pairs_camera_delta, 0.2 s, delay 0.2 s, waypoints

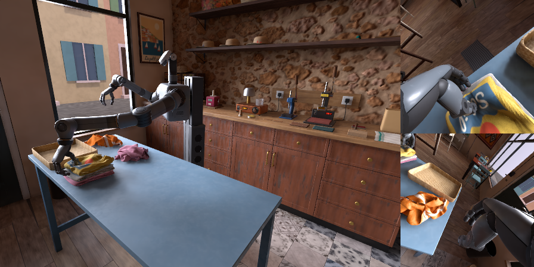R -764 -249 1704, -3 96 29, -74 17 -65, 36, tips 17 20 123, 26 73 125, 6 73 125, -15 73 121. L -659 173 1044, 26 75 60, 57 -62 54, 41, tips 17 -18 123, 26 -75 125, 6 -75 124, -15 -75 121. Base. Camera 562, 2 -95 -30

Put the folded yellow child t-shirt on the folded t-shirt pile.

R: position x=+0 y=+0 z=+0 rotation rx=+0.1 ry=+0.1 rz=+0.1 grip=+1 thumb thumb_x=+0 thumb_y=+0 thumb_z=+0 index index_x=+0 index_y=+0 index_z=-1 middle middle_x=+0 middle_y=-1 middle_z=+0 ring ring_x=+0 ring_y=+0 ring_z=+0 | L: position x=-5 y=-18 z=-11 rotation rx=-5.8 ry=-1.5 rz=+4.4 grip=-1 thumb thumb_x=+0 thumb_y=+0 thumb_z=+0 index index_x=+0 index_y=-1 index_z=-1 middle middle_x=+0 middle_y=+0 middle_z=+0 ring ring_x=+0 ring_y=+0 ring_z=+0 | base forward=+0 left=+0 turn_left=+0.0
